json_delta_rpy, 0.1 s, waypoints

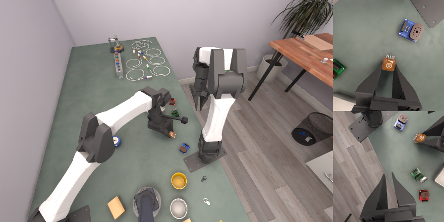R 251 -369 97, -28 18 -94, 42 91 5, 18. L 225 -205 14, -19 -16 -97, -59 81 -2, 30. Camera -91 -33 640, 57 -27 -78, -43 -90 0

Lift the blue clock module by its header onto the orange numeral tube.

{"right": {"position": {"x": -1.7, "y": 9.5, "z": -2.7}, "rotation": {"roll": -0.3, "pitch": 0.0, "yaw": 0.2}}, "left": {"position": {"x": 10.6, "y": 11.9, "z": 65.6}, "rotation": {"roll": -4.6, "pitch": -10.9, "yaw": -8.4}, "grip": 0.27}}
